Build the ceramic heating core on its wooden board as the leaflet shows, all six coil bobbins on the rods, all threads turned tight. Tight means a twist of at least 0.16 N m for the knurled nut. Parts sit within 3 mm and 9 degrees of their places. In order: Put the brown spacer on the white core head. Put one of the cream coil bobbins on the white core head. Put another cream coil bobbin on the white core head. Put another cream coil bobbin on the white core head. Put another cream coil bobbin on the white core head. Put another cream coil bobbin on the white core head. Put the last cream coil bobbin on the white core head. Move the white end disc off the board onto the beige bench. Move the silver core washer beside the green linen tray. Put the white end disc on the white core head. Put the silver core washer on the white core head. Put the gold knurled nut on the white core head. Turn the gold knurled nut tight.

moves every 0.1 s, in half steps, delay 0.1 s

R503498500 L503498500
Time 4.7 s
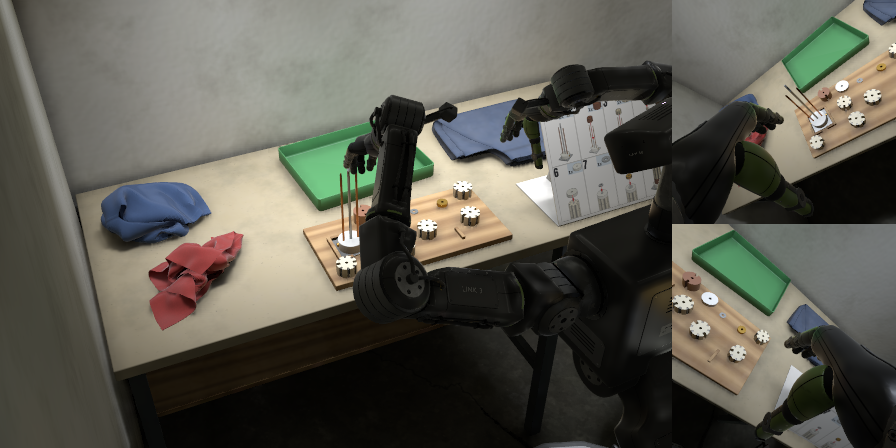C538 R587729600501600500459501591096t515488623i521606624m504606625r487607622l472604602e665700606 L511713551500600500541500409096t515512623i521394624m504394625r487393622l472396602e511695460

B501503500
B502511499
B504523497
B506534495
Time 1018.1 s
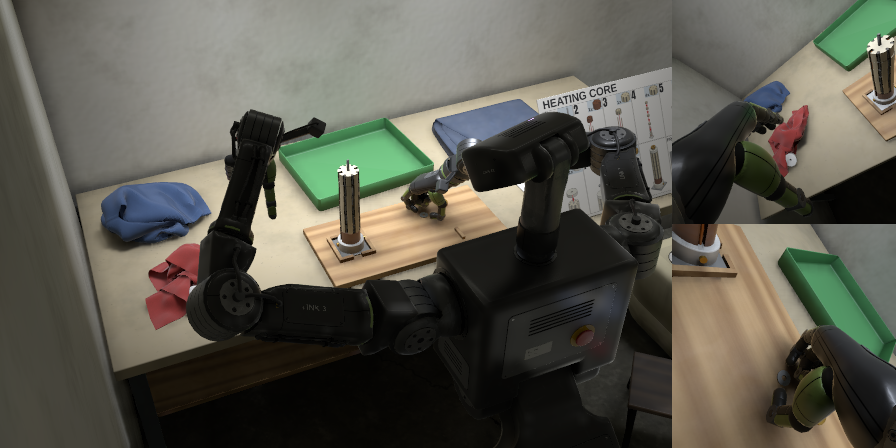C538 R540791625500600500417500555018t517524606i517570608m506543574r490540566l479539560e634730596 L456713544500600500537500407096t515512623i521394624m504394625r487393622l472396602e451694452

R503498500
Rt500505500i500495500
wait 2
Ri500495500
Rt500501500i500495500
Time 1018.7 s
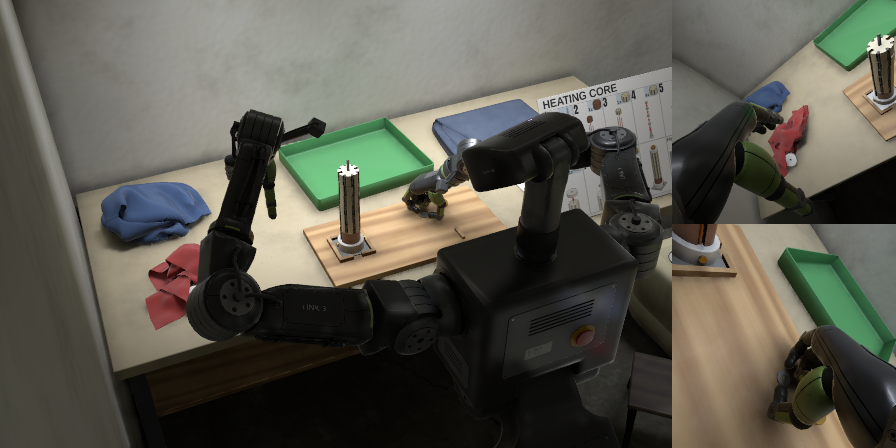C538 R540791625500600500417500555011t517528606i517566608m506543574r490540566l479539560e634730596 L456713544500600500537500407096t515512623i521394624m504394625r487393622l472396602e451694452

Rt500501500
Rt500503500i500495500
Rt500504500i500495500
Ri500495500
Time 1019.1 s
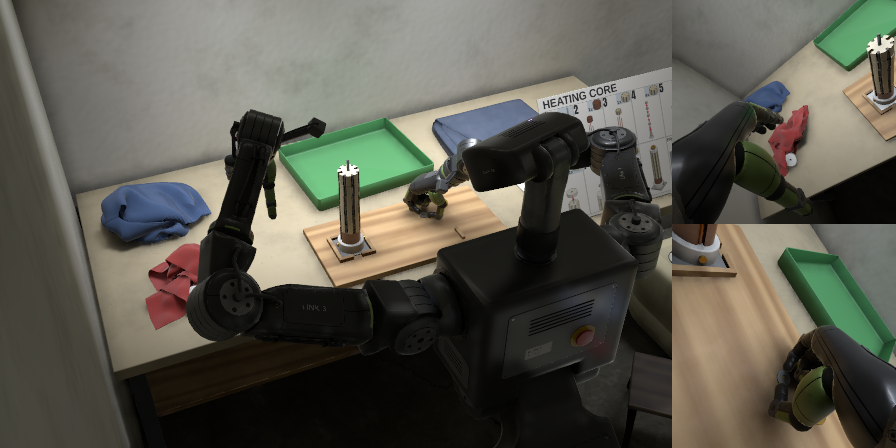C538 R540791625500600500417500555008t517530606i518561608m506543574r490540566l479539560e634730596 L456713544500600500537500407096t515512623i521394624m504394625r487393622l472396602e451694452

Rt500503500i500495500
Rt500503500i500495500
Rt501503500i501495500
Rt500503500
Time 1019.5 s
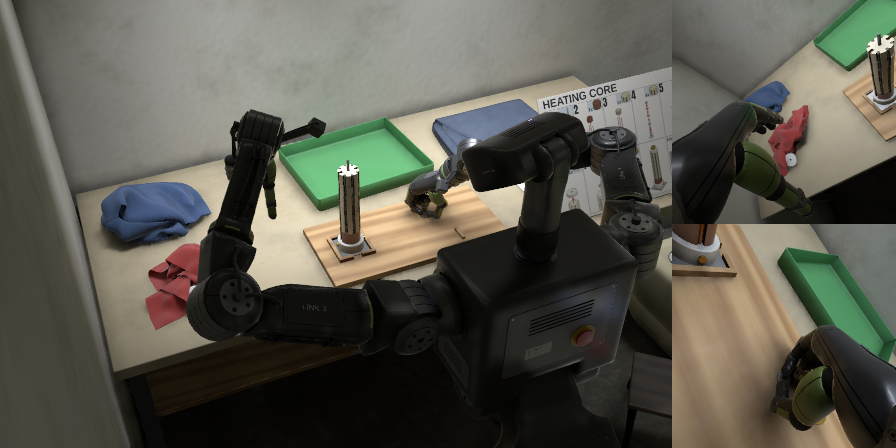C538 R540791625500600500417500555000t517534607i519555608m507543574r490540566l479539560e634730596 L456713544500600500537500407096t515512623i521394624m504394625r487393622l472396602e451694452

Rt500503500
Rt500504500i500498500
Rt500504500
Rt500505500
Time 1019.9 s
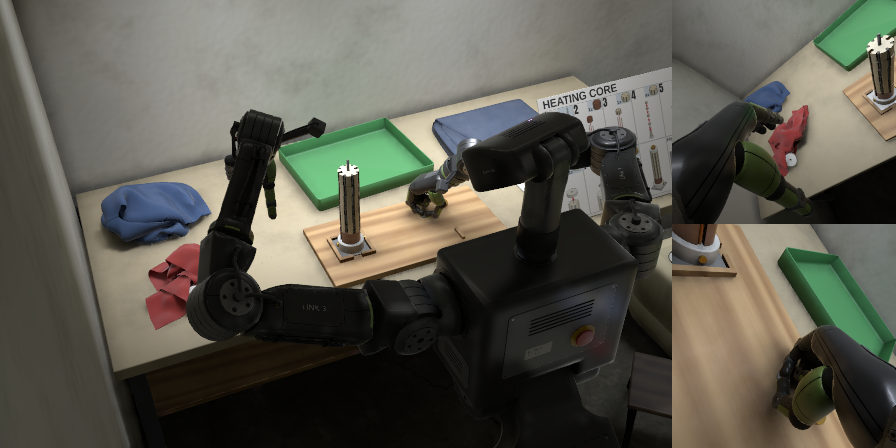C538 R540791625500600500417500555000t517538607i519552608m507543574r490540566l479539560e634730596 L456713544500600500537500407096t515512623i521394624m504394625r487393622l472396602e451694452

Rt500501499i500499499
Rt501502498i501497498m500500498r500500498l500500499
R501496498l500500498
R501486498t500498499i500502499
R501472498t499491500i498512500m500500501r500500501l501500500
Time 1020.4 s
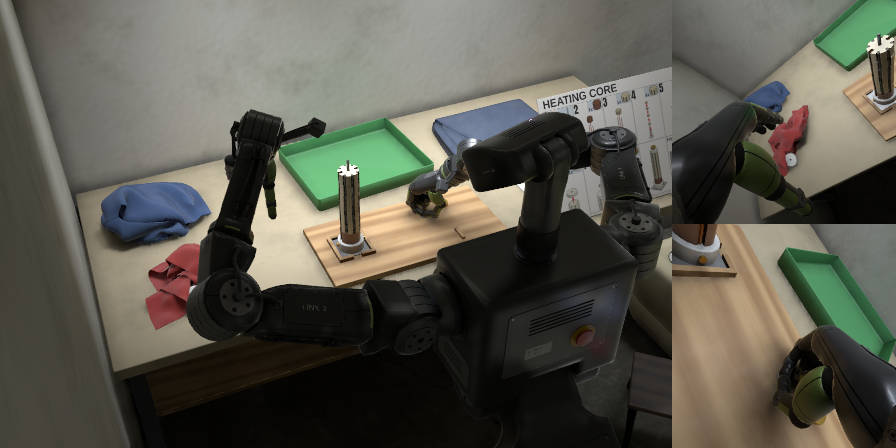C538 R540791625500600500417500555000t518539606i520551608m507544573r490540565l479539558e634730596 L456713544500600500537500407096t515512623i521394624m504394625r487393622l472396602e451694452

R503464500t499486501i498518500l500500501e501478498
R503462500t500489500i498516500e500476500
R504464498t500491501l500500501
R504468498t500496500
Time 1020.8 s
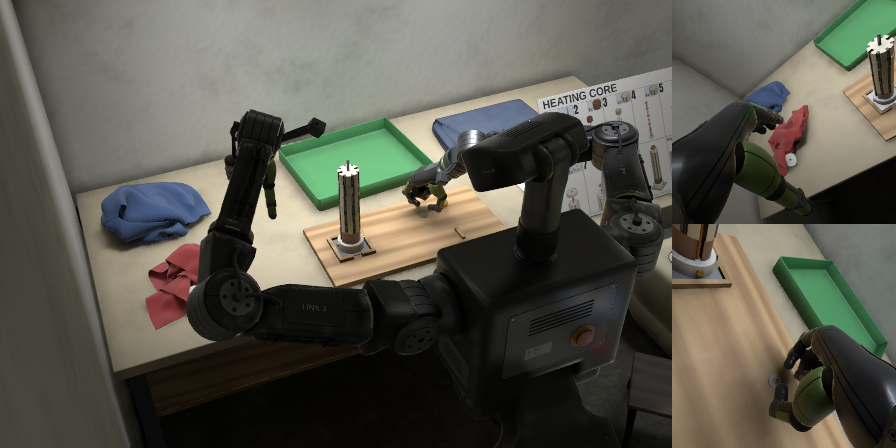C538 R540783626500600500417500555014t517527606i518568608m507543574r490540566l478539559e634725596 L456713543500600500537500407096t515512623i521394624m504394625r487393622l472396602e451694452

R502482497
R501490498
hold
hold
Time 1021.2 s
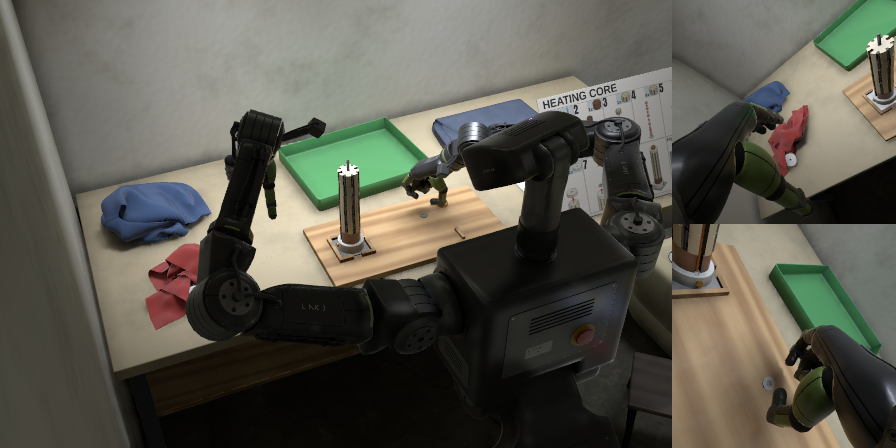C538 R540780625500600500417500555018t517524607i517570608m507543574r490540566l479539560e634725596 L456713544500600500537500407096t515512623i521394624m504394625r487393622l472396602e451694452

R502516501
R502532501
R503540500
R503538500
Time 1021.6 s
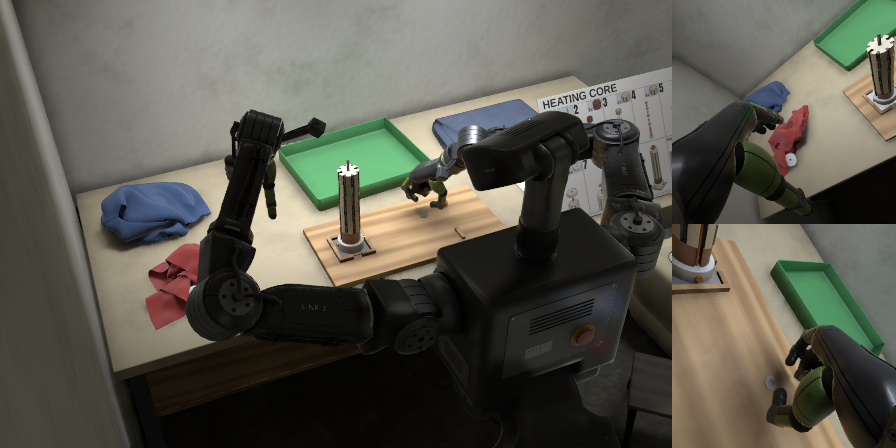C538 R540785626500600500417500555018t517524607i517570608m507544574r490540566l479539560e634728596 L456713543500600500537500407096t515512623i521394624m504394625r487393622l472396602e451694452

R503530500
R503520500
R503508500
hold
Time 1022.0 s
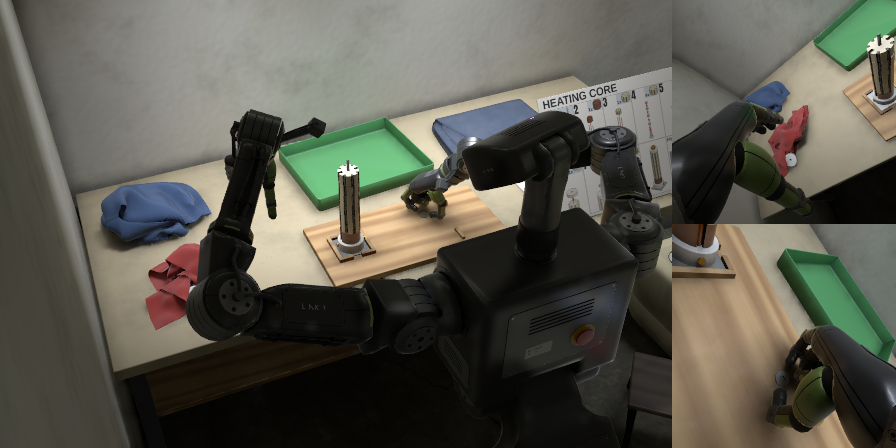C538 R540791626500600500417500555018t517524607i517570608m507544574r490540566l479539560e634730596 L456713544500600500537500407096t515512623i521394624m504394625r487393622l472396602e451694452

hold
Rt500505500i500495500
hold
Ri500495500
Ri501495500
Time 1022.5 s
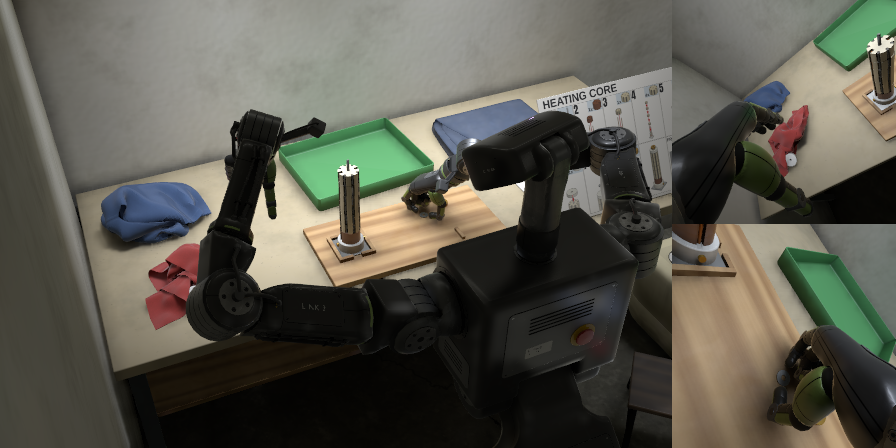C538 R540791626500600500417500555012t517528607i517566608m507543574r490540566l479539560e634730596 L456713544500600500537500407096t515512623i521394624m504394625r487393622l472396602e451694452

Ri501495500
Rt501502500i501495500
Rt500503500i500495500
R501498498t500504500i500495500
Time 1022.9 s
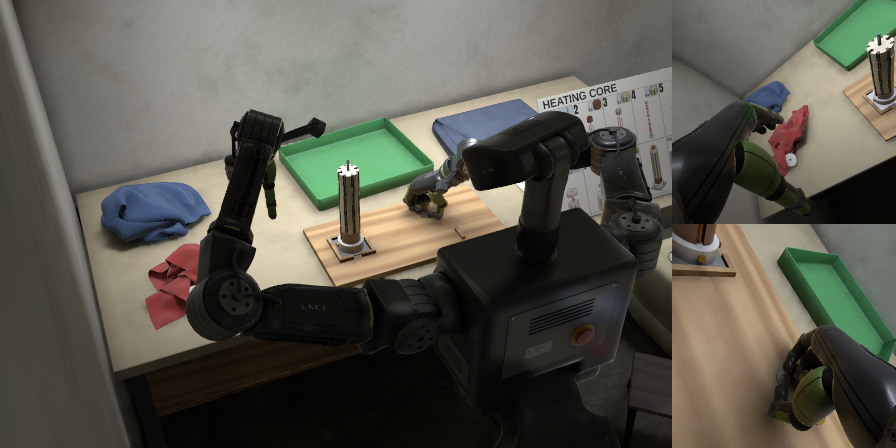C538 R540791626500600500417500555007t517530607i518560608m507543574r490540566l479539560e634730596 L456713544500600500537500407096t515512623i521394624m504394625r487393622l472396602e451694452

Rt500504500i500495500
Rt500504500i500495500
Rt500503500i500495500
Rt500503500i500496500
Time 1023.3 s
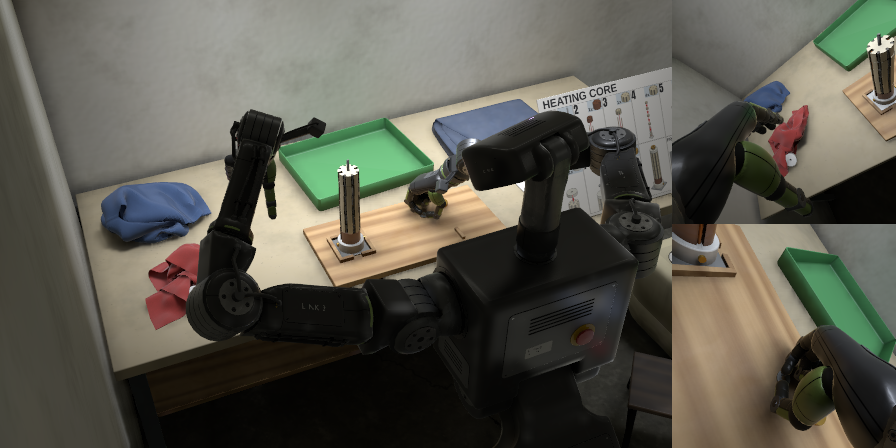C538 R540791626500600500417500555001t517534607i519555608m507543574r490540566l479539560e634730596 L456713544500600500537500407096t515512623i521394624m504394625r487393622l472396602e451694452

Rt500503500
Rt500504500i500498500
Rt500504499
Rt500505499
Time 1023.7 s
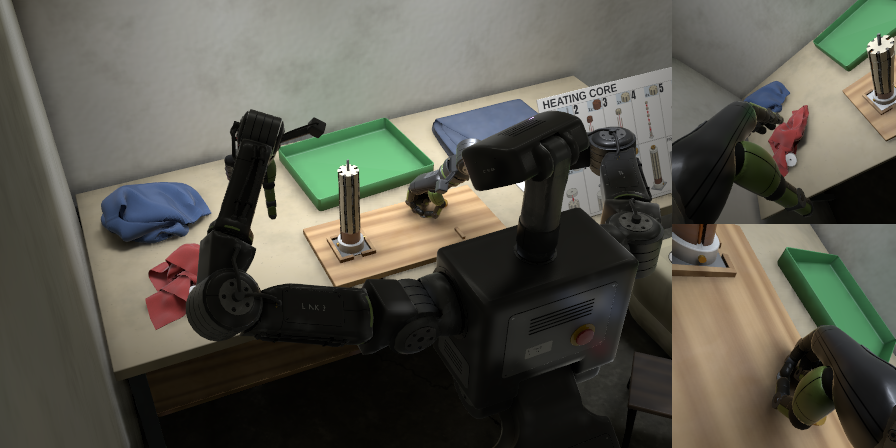C538 R540791626500600500417500555000t517538607i519552608m507543574r490540566l479539560e634730596 L456713544500600500537500407096t515512623i521394624m504394625r487393622l472396602e451694452

Rt500501499i500499499
Rt501503498i501496498m500500499r500500499l500500499
Ri501497498m500500497r500500497l500500497
R503496500t501502499m500500498r500500498l501500498
R503484500t500498500i500503500l501500499
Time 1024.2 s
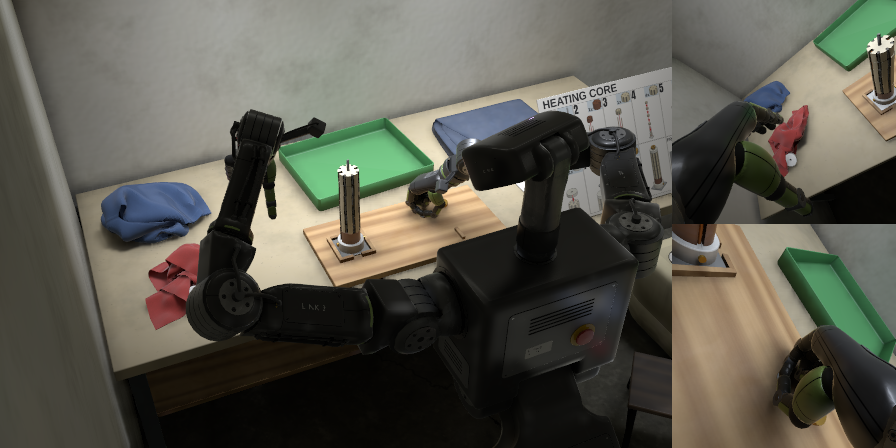C538 R540791626500600500417500555000t518540606i520551608m507544572r490540564l479539557e634730596 L456713544500600500537500407096t515512623i521394624m504394625r487393622l472396602e451694452

R503472500t499490500i498512500m500500501r500500501l500500501
R501464498t499486501i498516500m500500503r500500502l500500502e500476500 Le502500501
R501462498t499488500i497516500
R502462497t500492501
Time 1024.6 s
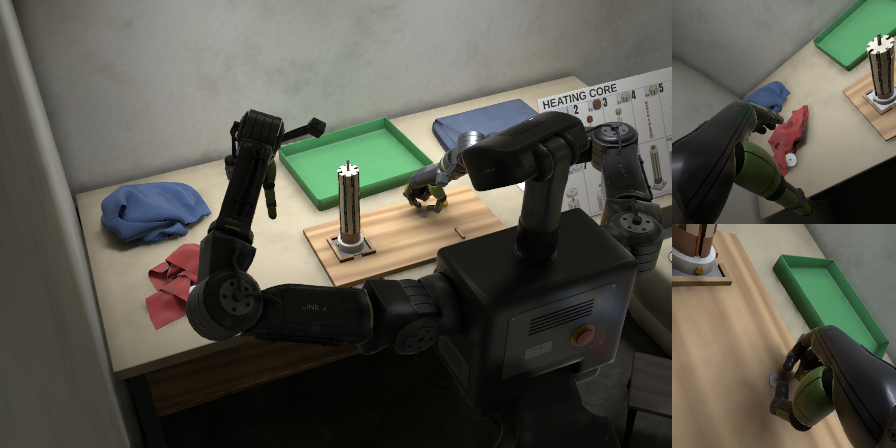C538 R540785626500600500417500555012t517527607i518566608m507543574r490540565l479539559e634726596 L456713544500600500537500407096t515512623i521394624m504394625r487393622l472396602e451694452

R504468498t500496500i499504500r500500501
R503480500t500498500i500501500
hold
hold
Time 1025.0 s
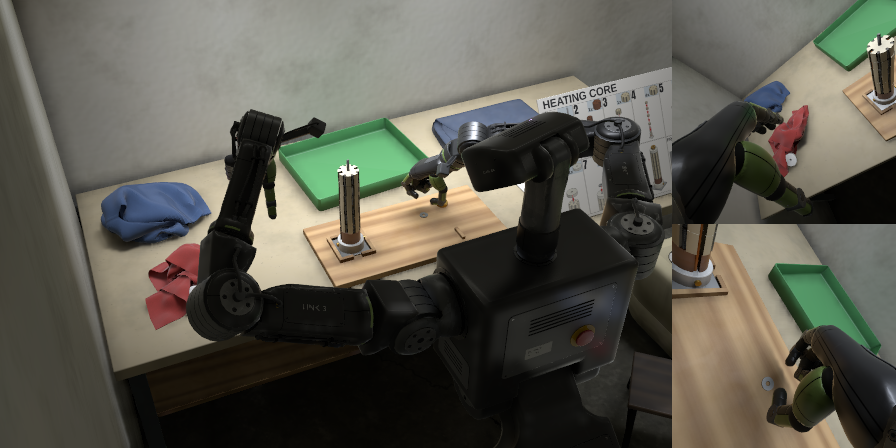C538 R540780626500600500417500555018t517524607i517570608m507543575r490540566l479539559e634724596 L456713544500600500537500407096t515512623i521394624m504394625r487393622l472396602e451694452

hold
R502516497
R502532497
R502540497
R501538498
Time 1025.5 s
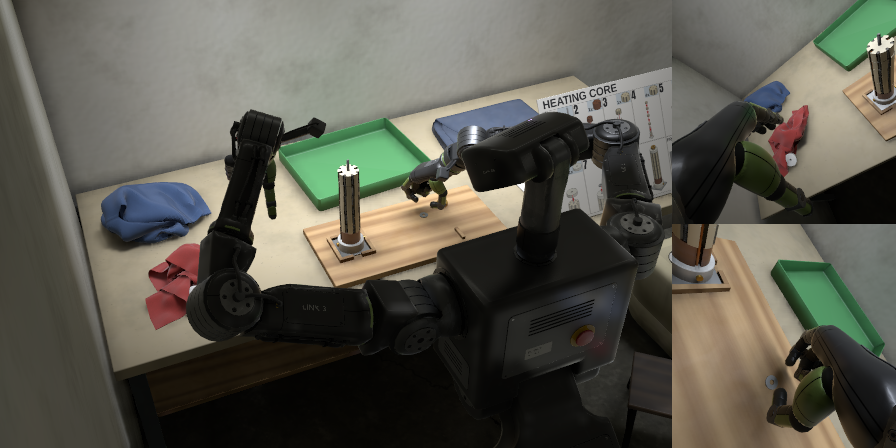C538 R540785625500600500417500555018t517524607i517570608m507543575r490540566l479539559e634727596 L456713543500600500537500407096t515512623i521394624m504394625r487393622l472396602e451694452

R501530498
R501518498
R503506500
R503500500
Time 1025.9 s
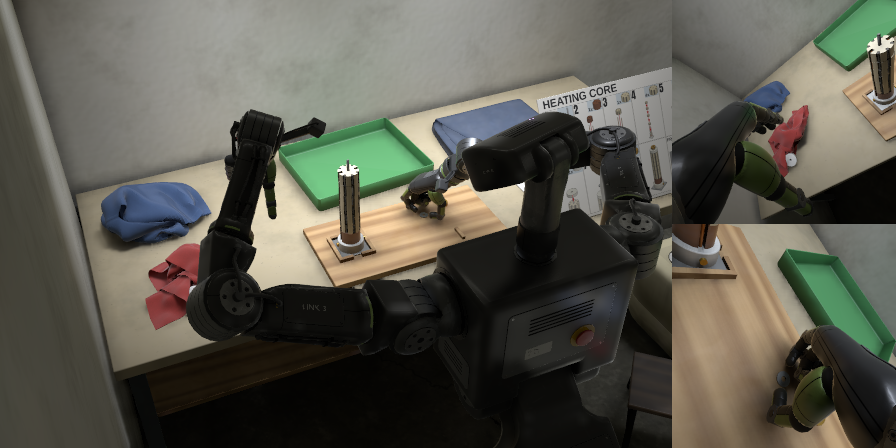C538 R539791625500600500417500555018t517524607i517570608m507543575r490540566l479539559e634730596 L456713544500600500537500407096t515512623i521394624m504394625r487393622l472396602e451694452

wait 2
Rt501505500i501495500
hold
Ri501495500
Ri500495500
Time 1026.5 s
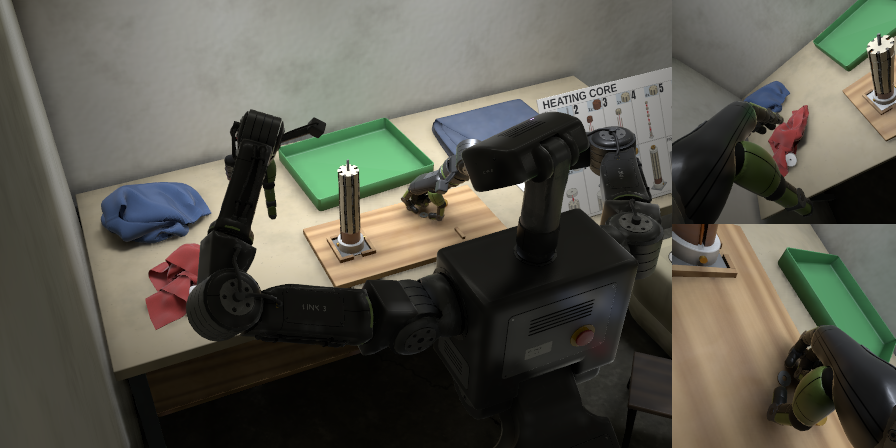C538 R540791625500600500417500555012t518528607i518566608m507543575r490540566l479539559e634730596 L456713544500600500537500407096t515512623i521394624m504394625r487393622l472396602e451694452

Rt500501500i500495500
Rt499497500i500495500
Ri500495500
Ri501495500
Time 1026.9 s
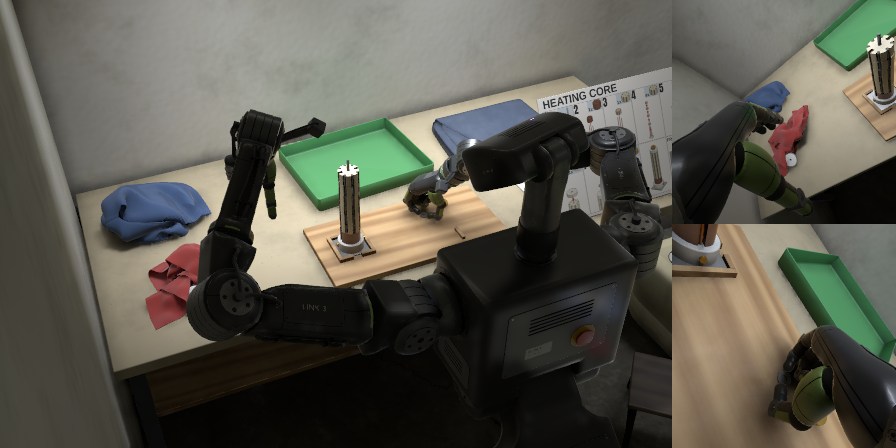C538 R540791625500600500417500555009t517528607i518560608m507543575r490540566l479539559e634730596 L456713544500600500537500407096t515512623i521394624m504394625r487393622l472396602e451694452

Ri501495500
Rt500499500i501495500
Ri500495500
Rt500502499i500499499m500500499
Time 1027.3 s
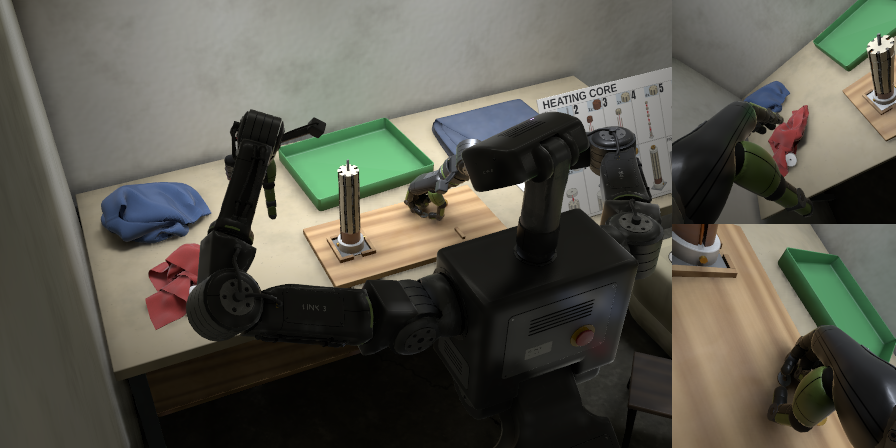C538 R540791625500600500417500555009t517526607i519555608m507543575r490540566l479539559e634730596 L456713544500600500537500407096t515512623i521394624m504394625r487393622l472396602e451694452

Rt501506499i501497498m500500497r500500497l500500498
Rt500505500i500498500m499500500r500501500l501500500
Rt501505500r500500501l500500501
Rt500505501l500500501
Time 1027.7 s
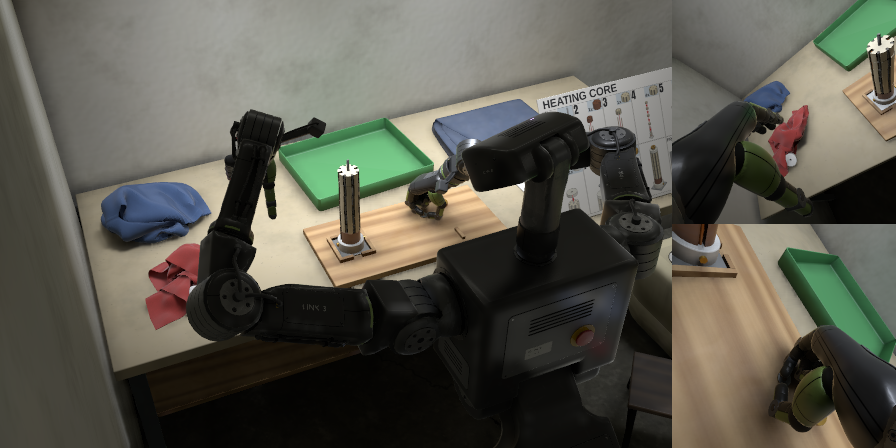C538 R540791625500600500417500555002t517531606i519551607m506543573r490540565l479539559e634730596 L456713544500600500537500407096t515512623i521394624m504394625r487393622l472396602e451694452

Rt500505500m500500501
Rt500505500
Rt500505500
Rt500504500
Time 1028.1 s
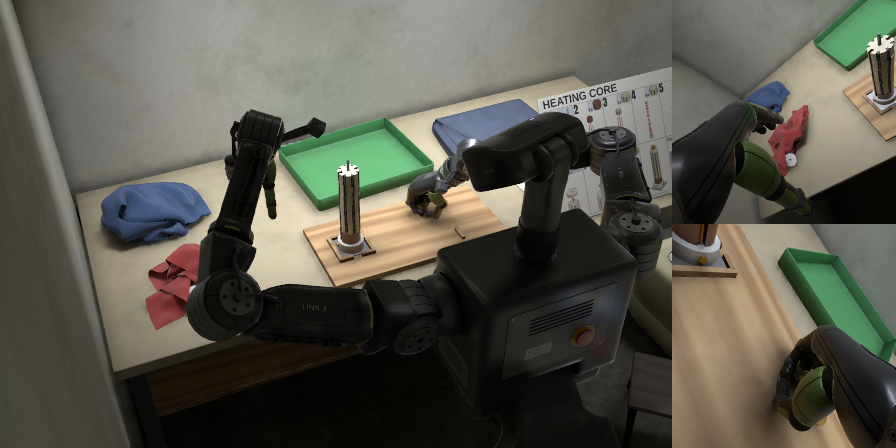C538 R540791625500600500417500555000t518536607i519551608m506543574r490540567l478539559e634730596 L456713544500600500537500407096t515512623i521394624m504394625r487393622l472396602e451694452

Rt500505500
Rt500505500
Rt500502498i500497498m500501500r500500499
R503492500t500499498i500499498
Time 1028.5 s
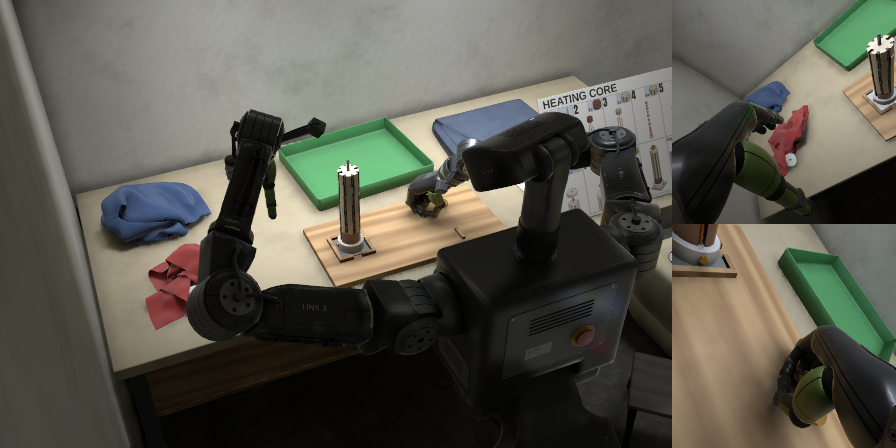C538 R540791625500600500417500555000t517540607i519552609m506543574r490540567l478539559e634730596 L456713543500600500537500407096t515512623i521394624m504394625r487393622l472396602e451694452

R503480500t500493499i499507499
R503468500t500487501i498516500
R501462498t500486501i498517500e500476500 Le500500500
R502462497t500490501
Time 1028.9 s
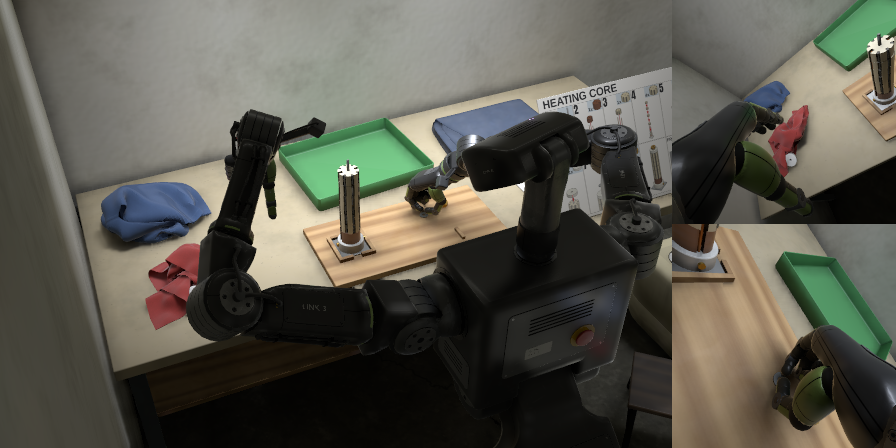C538 R540787626500600500417500555006t517531607i518562608m506544574r490540566l478539559e634727596 L456713544500600500537500407096t515512623i521394624m504394625r487393622l472396602e451694452

R502464497t500495500
R503474500i500502500
R503486500
hold
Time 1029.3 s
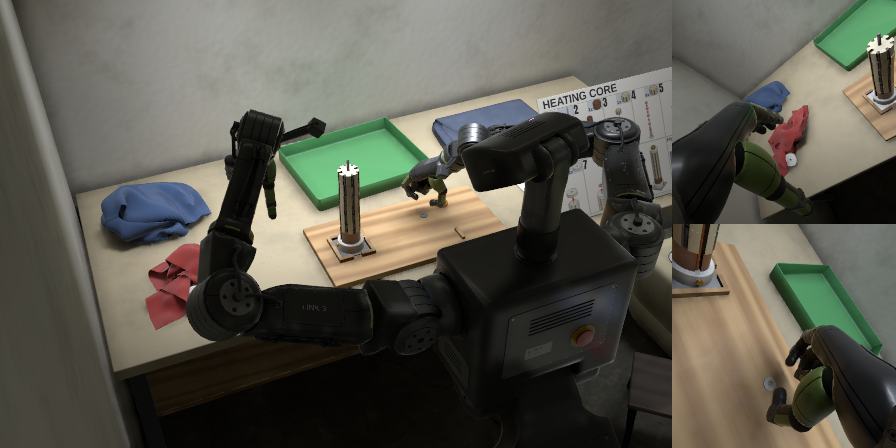C538 R540781625500600500417500555018t517524607i517570607m506544574r490540566l478539559e634725596 L456713543500600500537500407096t515512623i521394624m504394625r487393622l472396602e451694452

hold
R503516500
R503534500
R501542498
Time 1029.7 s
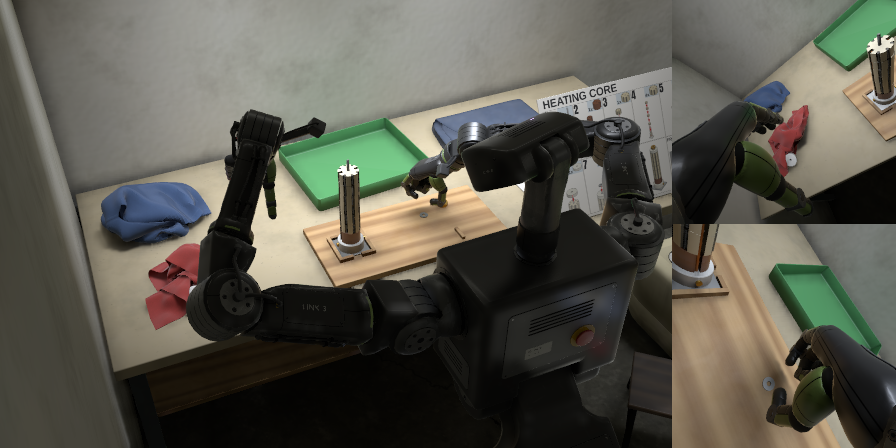C538 R540783625500600500417500555018t517524607i517570607m506544574r490540566l478539559e634726596 L456713543500600500537500407096t515512623i521394624m504394625r487393622l472396602e451694452

R501538498
R503528500
R503518500
hold
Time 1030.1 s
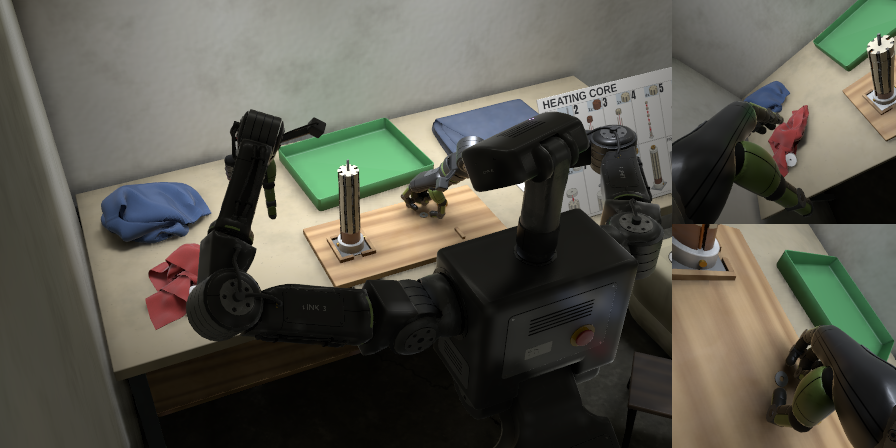C538 R540791625500600500417500555018t517524607i517570607m506544574r490540566l478539559e634730596 L456713544500600500537500407096t515512623i521394624m504394625r487393622l472396602e451694452

hold
hold
hold
Rt500505499i500495500
hold
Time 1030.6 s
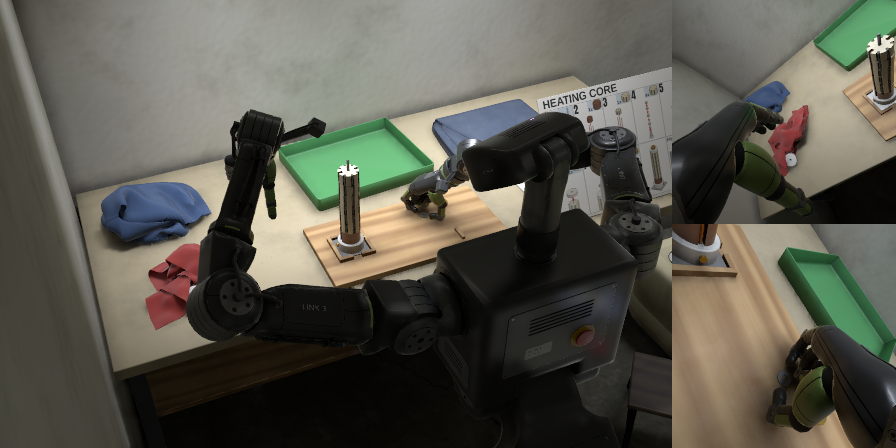C538 R540791625500600500417500555017t517525607i517569607m506544574r490540566l478539559e634730596 L456713544500600500537500407096t515512623i521394624m504394625r487393622l472396602e451694452

hold
Rt500502500i500495500
hold
Rt500501500i500495500
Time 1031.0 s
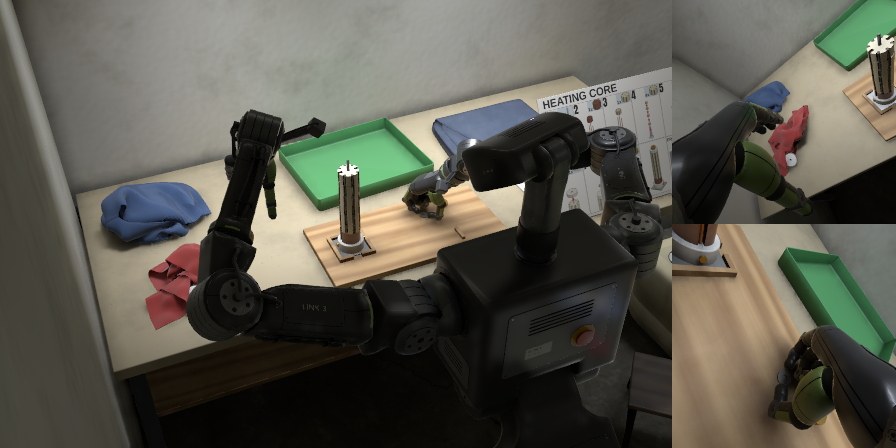C538 R540791625500600500417500555010t517529606i518564608m506544574r490540566l478539559e634730596 L456713544500600500537500407096t515512623i521394624m504394625r487393622l472396602e451694452

Rt500502500i500495500
Rt500503500i500495500
Rt500504500i500495500
Rt500504500i500495500
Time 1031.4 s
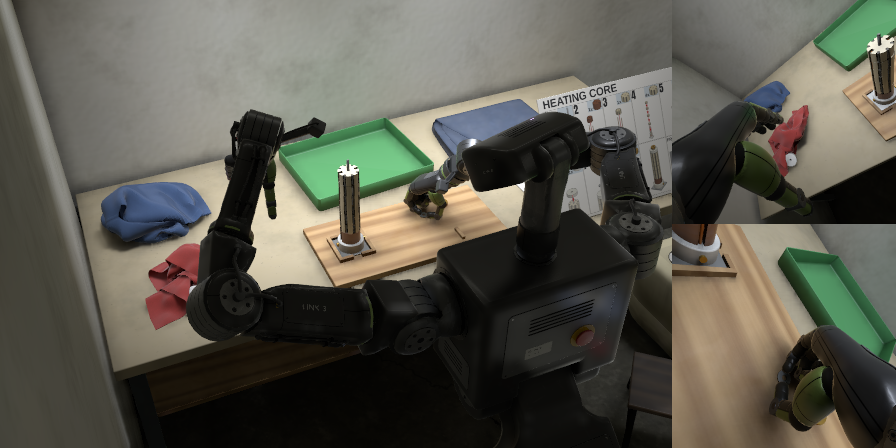C538 R540791625500600500417500555004t517532606i518558608m506544574r490540566l478539559e634730596 L456713544500600500537500407096t515512623i521394624m504394625r487393622l472396602e451694452

Ri500495500
Rt500503500i501495500
Rt500503500i500496500
Rt500503500
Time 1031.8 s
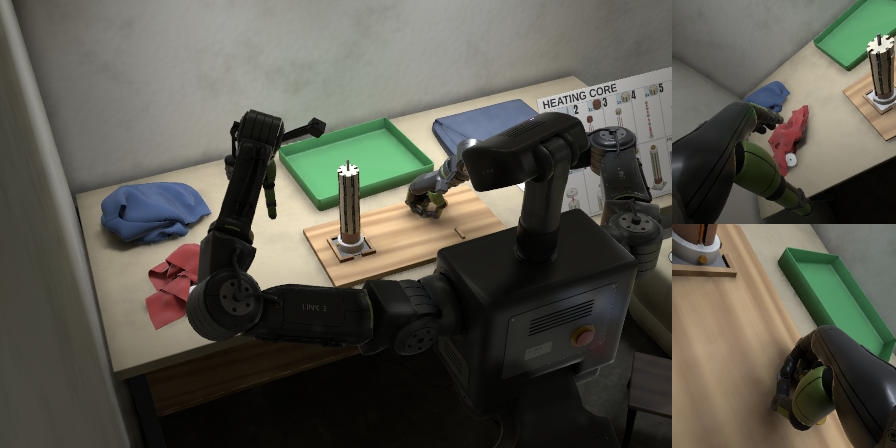C538 R540791625500600500417500555000t517536606i519553608m506544574r490540566l478539559e634730596 L456713544500600500537500407096t515512623i521394624m504394625r487393622l472396602e451694452

Rt500503500
Rt500504500i500499499
Rt500504500
Rt500505500
Rt501501499i501497499
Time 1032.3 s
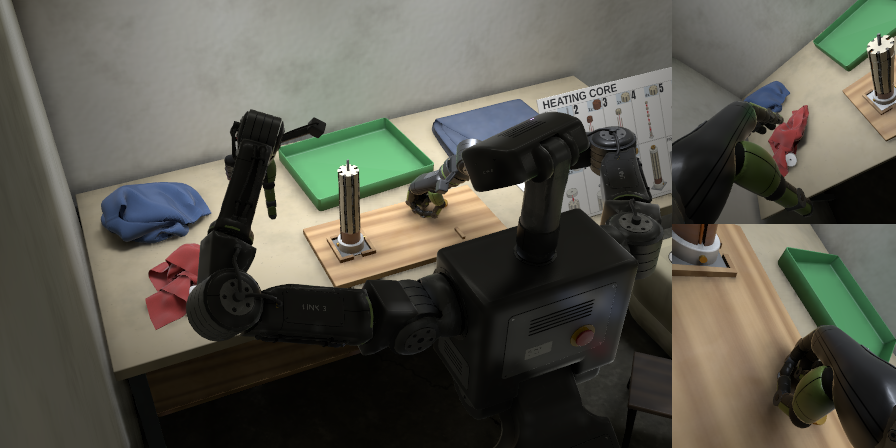C538 R540791625500600500417500555000t517540607i519552608m506544574r490540566l478539559e634730596 L456713544500600500537500407096t515512623i521394624m504394625r487393622l472396602e451694452

Rt501501498m500500498r500500499l501500499
R501486498t500496500i500501499m500500499
R501474498t499491500i498512500r500501500l501500500
R503464500t499488499i498516500m500500501r500500501l500500501
R503462500t500489499i498516500e501476498 Le500500500
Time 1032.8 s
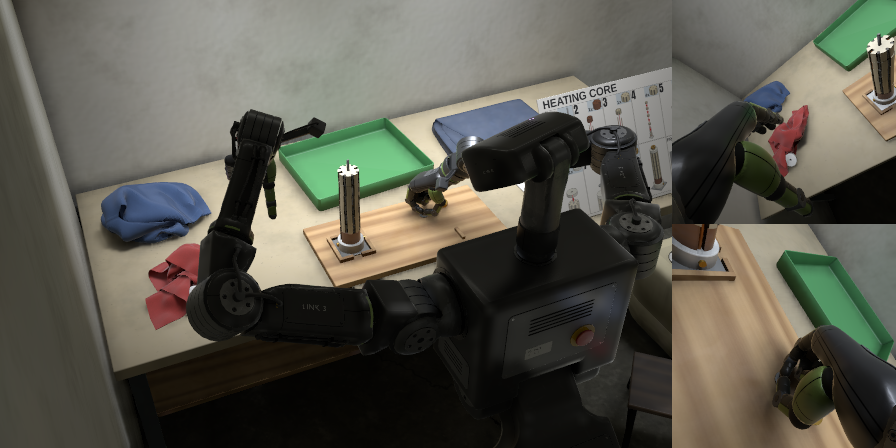C538 R540789625500600500417500555000t517537607i519554608m506544573r490540565l479539559e634729596 L456713544500600500537500407096t515512623i521394624m504394625r487393622l472396602e451694452

R504462498t500491501m500500501
R502468497t500495501
R501480498
hold
